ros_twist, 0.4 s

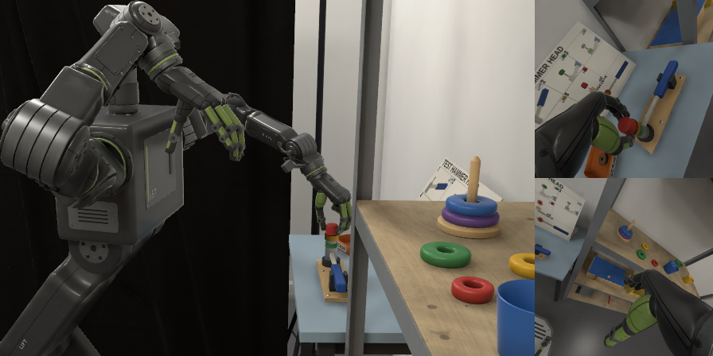R 269 -220 424, 0 0 -100, 100 -1 0, 96, tips 15 -12 123, 21 106 124, 4 106 125, -13 107 122, -28 104 102. L 426 336 114, 0 0 -100, -94 33 0, 30, tips 15 -24 124, 24 -69 125, 7 -68 125, -10 -43 56, -22 -42 51. Base. Camera 591 -1173 636, -21 94 -25, 98 22 1

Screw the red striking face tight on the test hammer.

right_twist: {linear: {x: -0.001, y: 0.000, z: 0.000}, angular: {x: 0.00, y: 0.00, z: 0.00}}
right_gripper: {position: 0.096}
right_thumb: {thumb_x: 0.000, thumb_y: 0.000, thumb_z: 0.000}
right_index: {index_x: 0.000, index_y: 0.000, index_z: 0.000}
right_middle: {middle_x: 0.000, middle_y: 0.000, middle_z: 0.000}
right_ring: {ring_x: 0.000, ring_y: 0.000, ring_z: 0.000}
right_little: {little_x: 0.000, little_y: 0.000, little_z: 0.000}
left_twist: {linear: {x: 0.000, y: 0.000, z: 0.000}, angular: {x: 0.00, y: -0.01, z: 1.17}}
left_gripper: {position: 0.046}
left_thumb: {thumb_x: 0.000, thumb_y: 0.016, thumb_z: 0.000}
left_index: {index_x: 0.000, index_y: -0.017, index_z: 0.000}
left_middle: {middle_x: 0.000, middle_y: -0.020, middle_z: 0.000}
left_ring: {ring_x: 0.000, ring_y: 0.005, ring_z: 0.015}
left_little: {little_x: 0.000, little_y: 0.003, little_z: 0.010}
cmd_vel: {linear: {x: 0.000, y: 0.000}, angular: {z: 0.000}}
